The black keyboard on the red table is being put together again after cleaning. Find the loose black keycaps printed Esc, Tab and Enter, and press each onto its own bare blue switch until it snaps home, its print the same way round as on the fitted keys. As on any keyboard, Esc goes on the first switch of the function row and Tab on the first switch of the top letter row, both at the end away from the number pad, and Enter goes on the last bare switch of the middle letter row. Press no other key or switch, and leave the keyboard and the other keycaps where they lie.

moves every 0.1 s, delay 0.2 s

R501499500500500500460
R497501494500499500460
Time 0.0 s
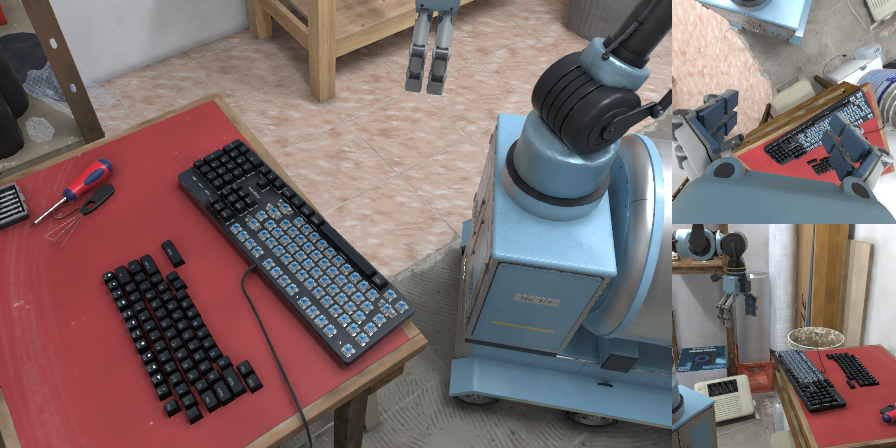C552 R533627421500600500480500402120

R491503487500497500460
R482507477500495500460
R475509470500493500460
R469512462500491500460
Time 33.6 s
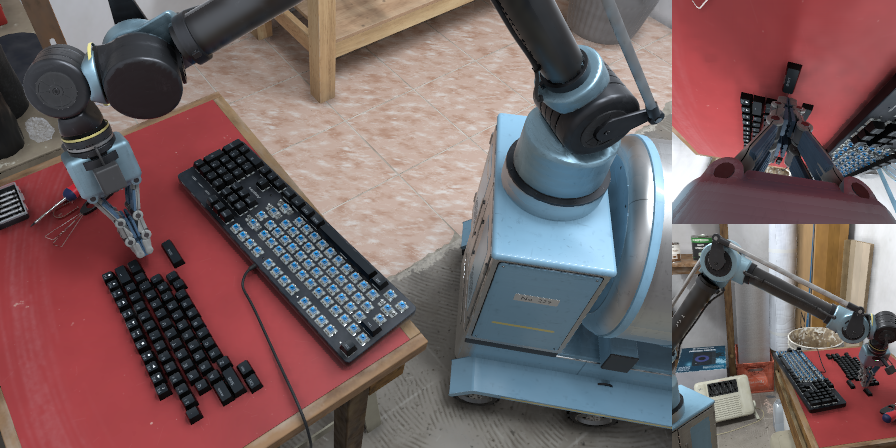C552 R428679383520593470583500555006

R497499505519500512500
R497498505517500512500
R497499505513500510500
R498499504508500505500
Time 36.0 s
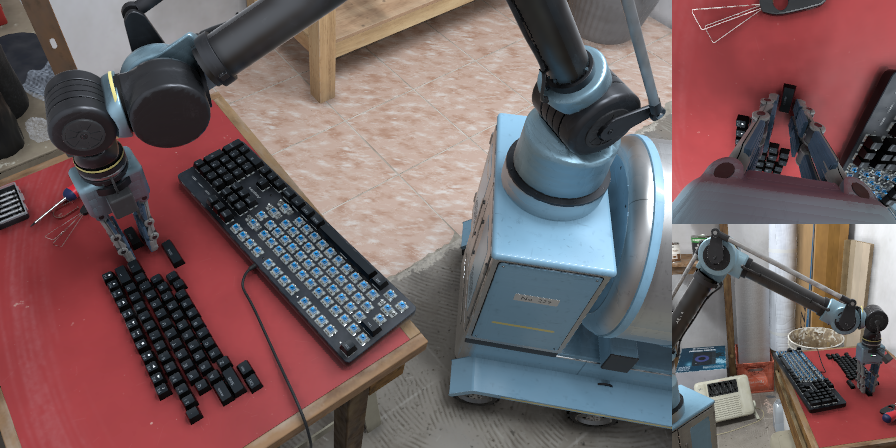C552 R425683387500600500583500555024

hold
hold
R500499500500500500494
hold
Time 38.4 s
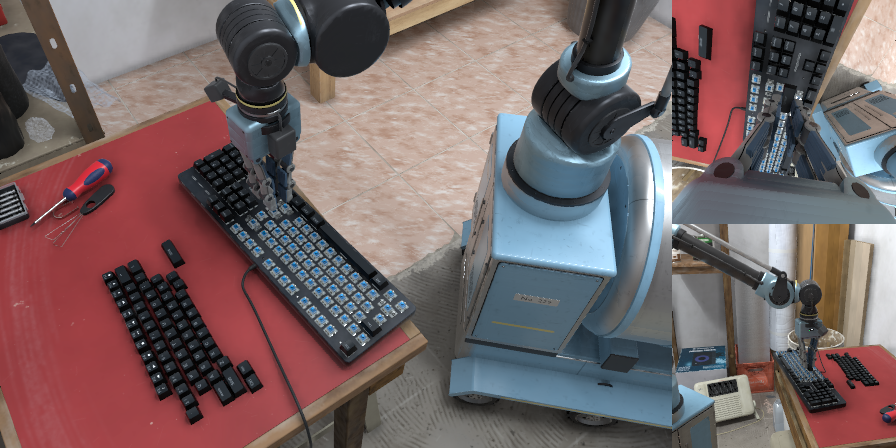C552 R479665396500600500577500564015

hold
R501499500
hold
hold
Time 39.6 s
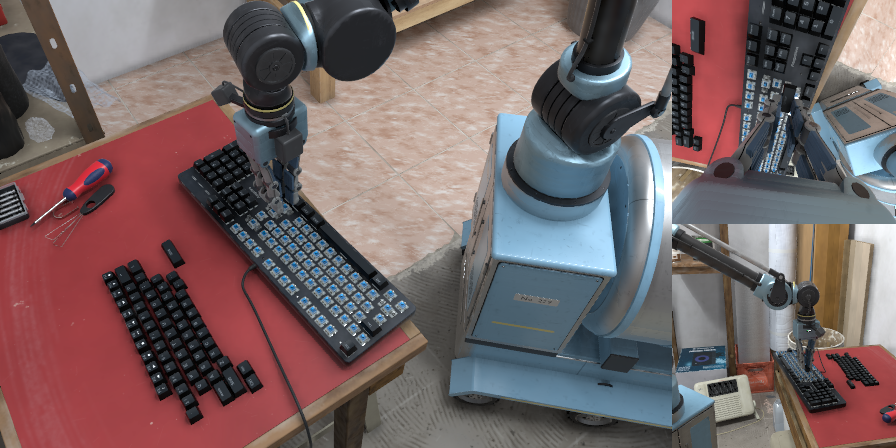C552 R481668396500600500577500564015

R501511500
hold
hold
R501500500
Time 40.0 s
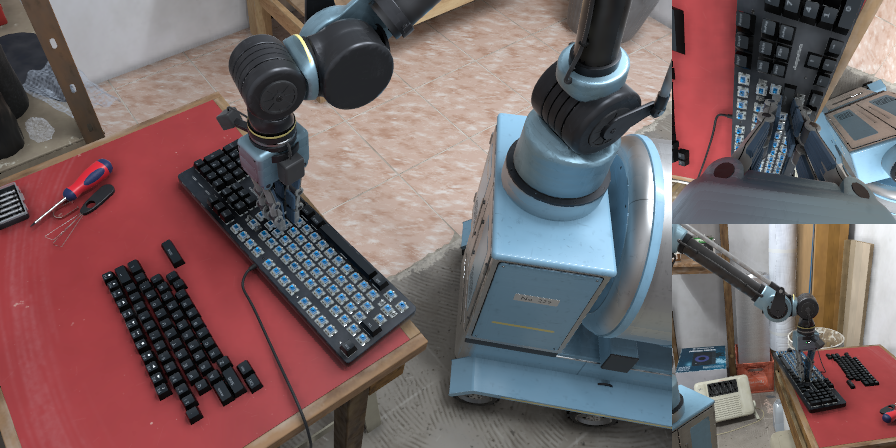C552 R480677396500600500577500564015

R501498500
hold
hold
hold
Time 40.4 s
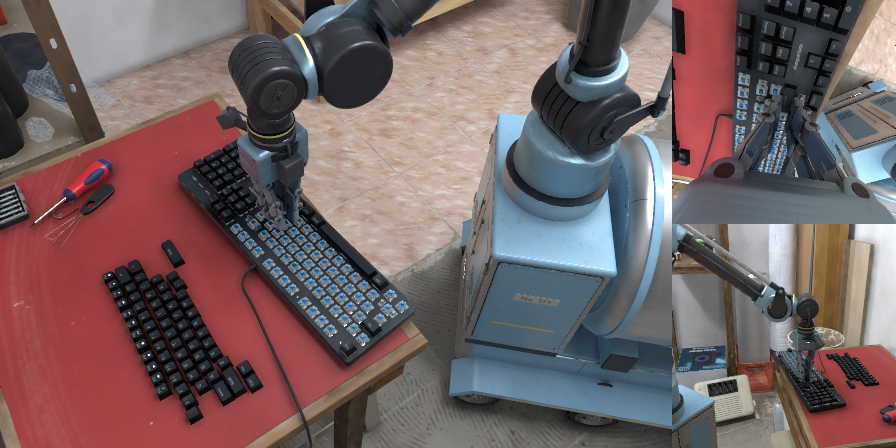C552 R480677396500600500577500564015

R502498500500500500510
R502498500500500500504
hold
hold
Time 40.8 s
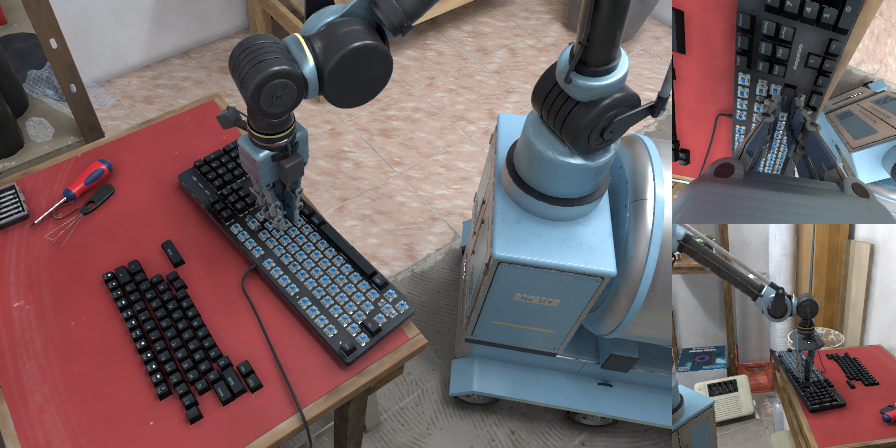C552 R480677396500600500577500564023

hold
hold
hold
hold
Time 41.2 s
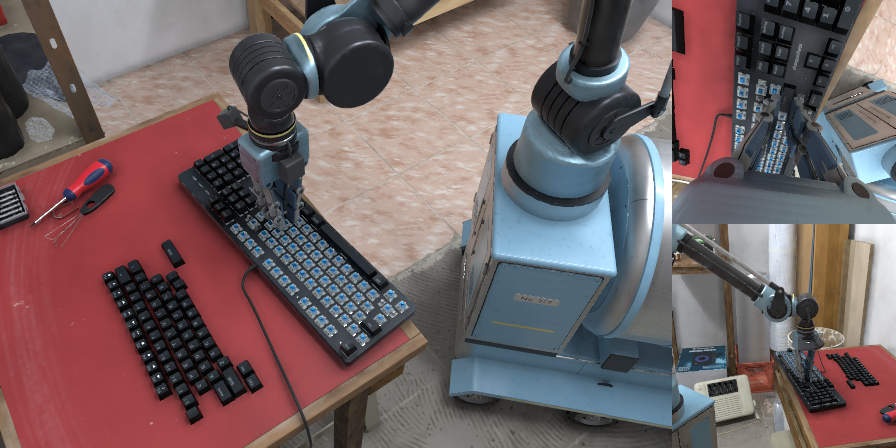C552 R481677396500600500577500564018

R501492499
R501483499
R501472500
R501465500500500500540
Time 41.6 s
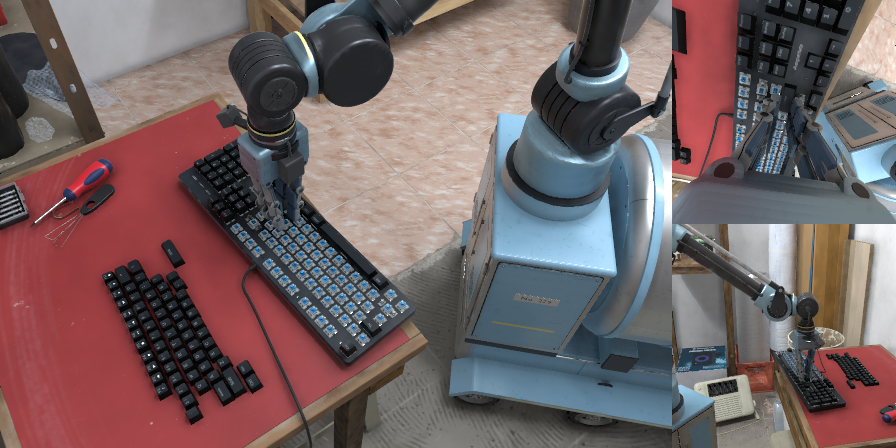C552 R481674396500600500577500564019

R501463500500500500540
R501464500500500500540
R501471499
R501479499
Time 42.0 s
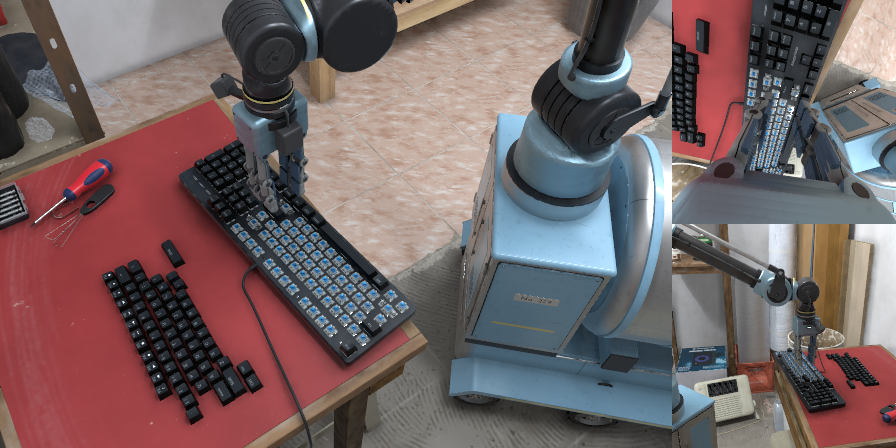C552 R481662396500600500577500564049

R501489499
R500496500
hold
hold
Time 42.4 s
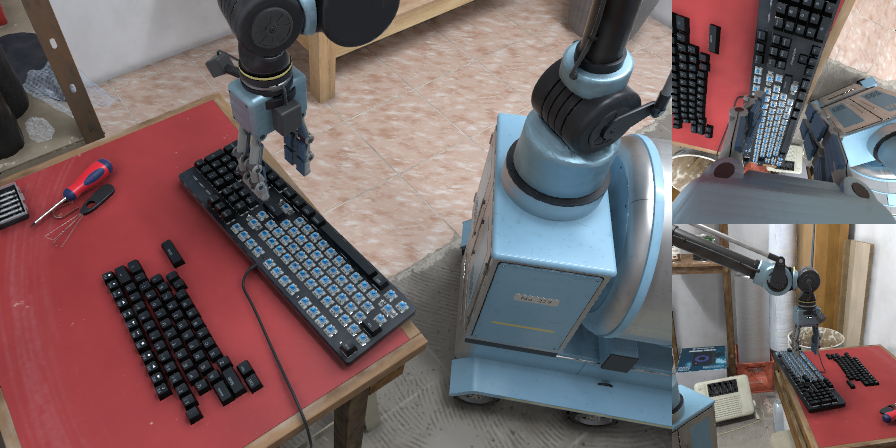C552 R481654396500600500577500564060

hold
hold
hold
hold
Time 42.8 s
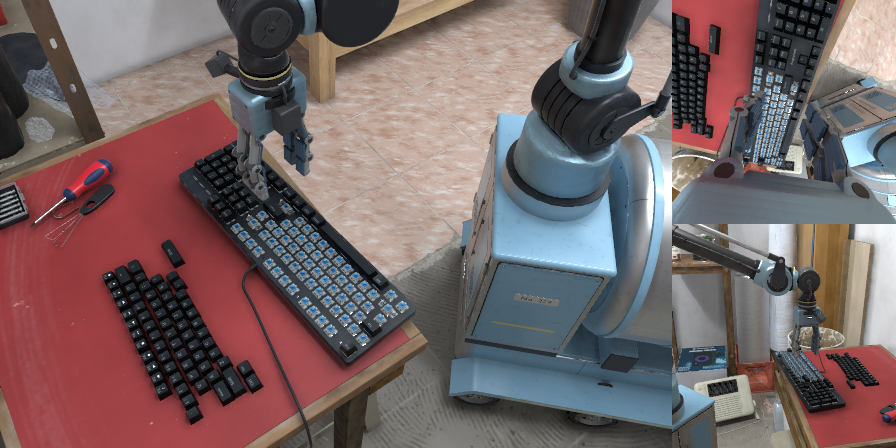C552 R480654396500600500577500564060

hold
hold
hold
hold
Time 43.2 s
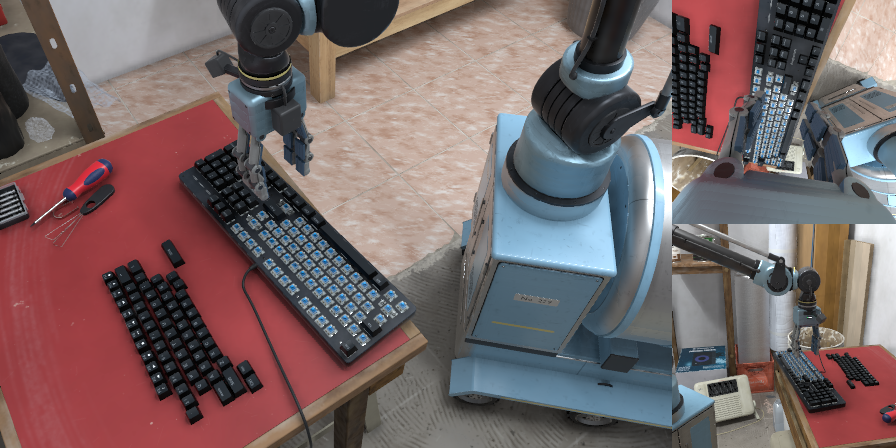C552 R480654396500600500577500564060

hold
hold
hold
hold
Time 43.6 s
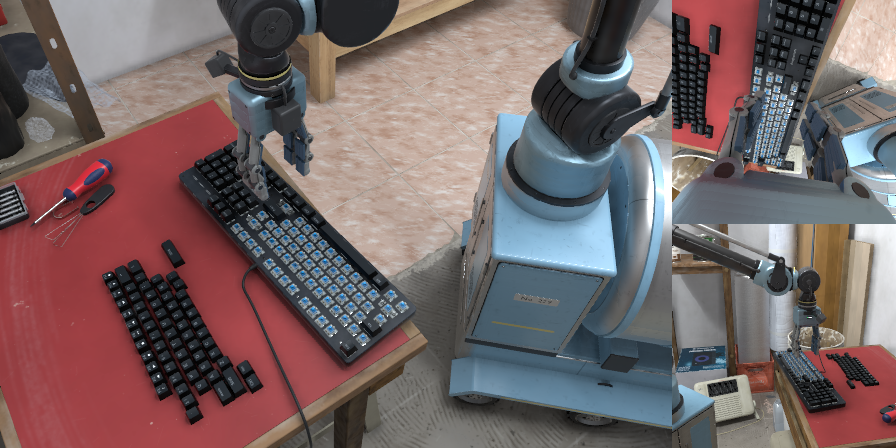C552 R480655396500600500577500564060

hold
hold
hold
hold
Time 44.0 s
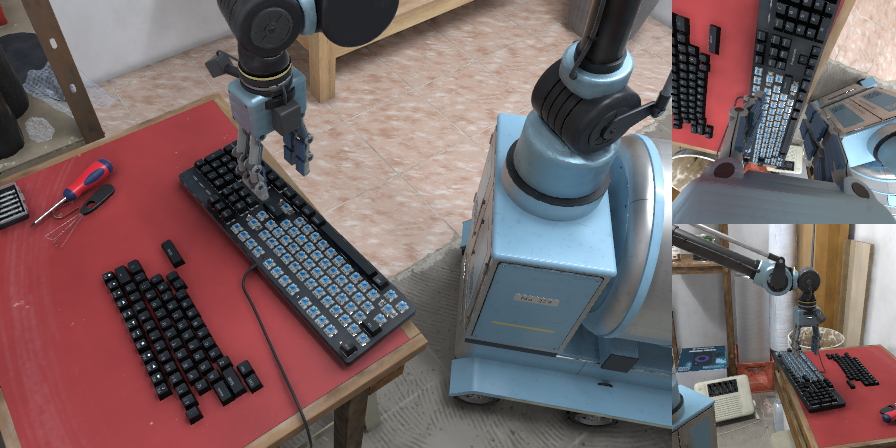C552 R480655396500600500577500564060

done
